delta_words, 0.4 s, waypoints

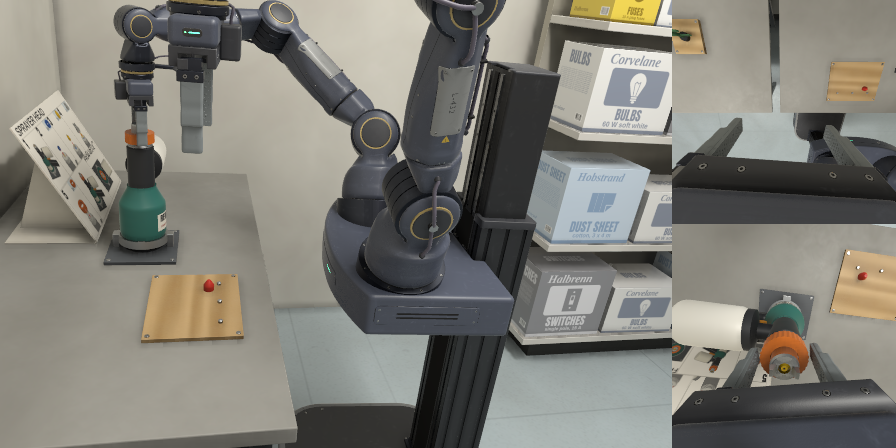R -387 328 1165, 0 100 0, 41 0 -91, 68. L -141 160 623, 0 100 0, -12 0 99, 110. Base. Camera 595, 4 39 92, 100 -10 0

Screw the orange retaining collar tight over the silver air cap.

R up 1 tipaway 0 close 13 L near 1 tipaway 0 B500500500
